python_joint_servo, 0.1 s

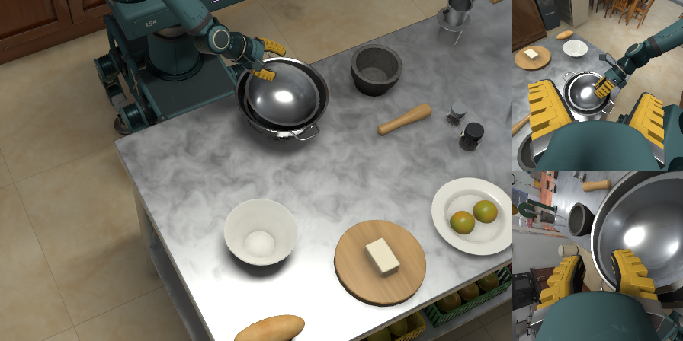R joints -13 37 0 114 74 28 104, 536 70 197, 21 76 -61, 43 -63 -65, 40. L joints -1 0 -9 116 50 48 80, 501 173 410, 47 -73 -50, -84 -55 1, 87. Torso joints 94. Camera 1580 -590 1695, -45 27 -85, 46 89 4
right.servo_j([-0.232, 0.653, 0.001, 1.982, 1.297, 0.483, 1.807])
right.gripper.move(0.040)
left.servo_j([-0.010, -0.006, -0.158, 2.030, 0.875, 0.845, 1.395])
left.gripper.move(0.087)
torso.move(0.094)

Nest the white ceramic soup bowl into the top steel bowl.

right.servo_j([-0.223, 0.619, -0.051, 2.004, 1.181, 0.531, 1.817])
right.gripper.move(0.038)
